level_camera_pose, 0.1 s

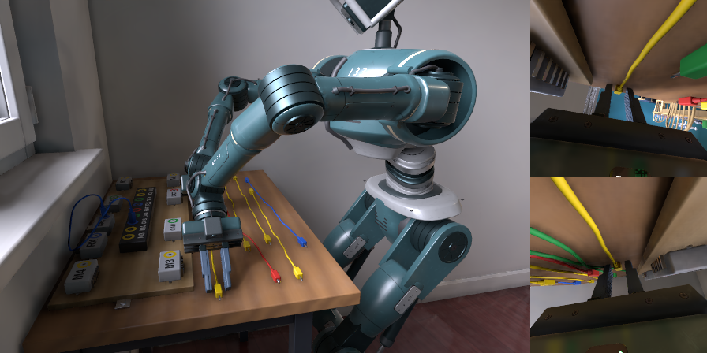R -191 379 995, -17 64 75, -97 0 -23, 23. L -85 379 550, 18 64 -75, 97 0 24, 23. Base. Camera 1155, 0 30 95, 100 0 0
R452595499483564575403500477023 L479595387518564425597500524023 B500500500

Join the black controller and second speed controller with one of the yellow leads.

R452595499483564575403500477000 L479595387518564425597500524000
